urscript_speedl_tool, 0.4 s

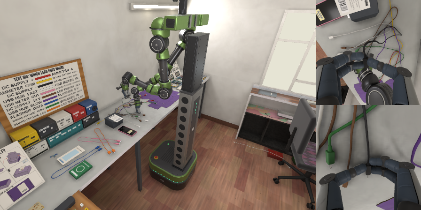R -181 959 1470, 5 100 6, -30 -4 95, 5, tips 0 -12 126, 12 10 128, -12 10 130. L -288 744 1407, 0 100 0, -59 0 81, 5, tips 0 6 127, 12 -17 129, -12 -15 131. Base. Camera 1757, 1 50 86, 100 -2 0

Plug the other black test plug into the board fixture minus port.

speedl(in_tool([0.000, 0.000, 0.000, 0.00, 0.00, 0.00]), a=5) # right
rq_move(202) # right
set_thumb([0.000, -0.020, 0.008]) # right
set_index([0.000, 0.019, 0.006]) # right
set_middle([0.000, 0.017, 0.003]) # right
speedl(in_tool([0.000, 0.000, 0.000, 0.00, 0.00, 0.00]), a=5) # left
rq_move(255) # left
set_thumb([0.000, 0.000, 0.000]) # left
set_index([0.000, 0.000, 0.000]) # left
set_middle([0.000, 0.000, 0.000]) # left
set_base([0.000, 0.000, 0.000])
